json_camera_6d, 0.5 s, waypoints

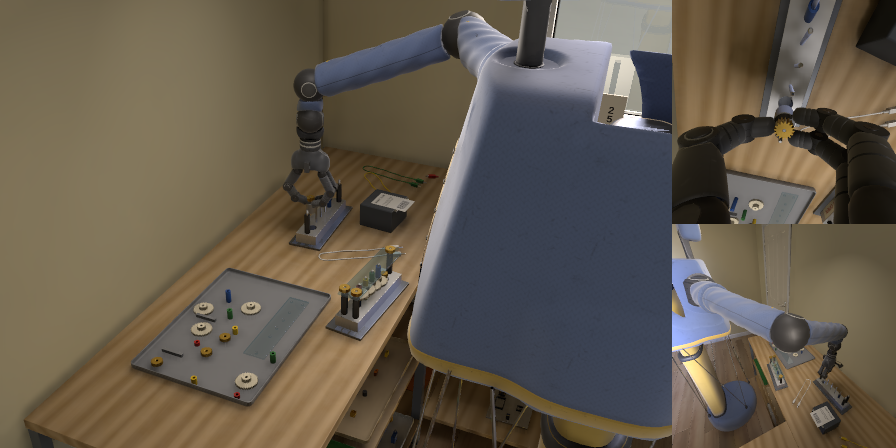R -74 -61 2106, -1 87 50, 98 11 -16, 16, tips 0 -21 159, 15 19 161, -15 16 160. Base. Camera 1127, 1 -87 -50
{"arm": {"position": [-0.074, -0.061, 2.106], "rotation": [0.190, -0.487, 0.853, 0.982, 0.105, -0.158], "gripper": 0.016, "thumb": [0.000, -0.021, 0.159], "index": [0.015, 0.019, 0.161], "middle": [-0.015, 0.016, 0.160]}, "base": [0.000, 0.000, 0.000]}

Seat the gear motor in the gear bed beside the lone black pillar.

{"arm": {"position": [-0.075, -0.020, 2.130], "rotation": [0.205, -0.489, 0.848, 0.979, 0.118, -0.168], "gripper": 0.002, "thumb": [0.000, -0.014, 0.155], "index": [0.015, 0.011, 0.157], "middle": [-0.015, 0.011, 0.158]}, "base": [0.000, 0.000, 0.000]}
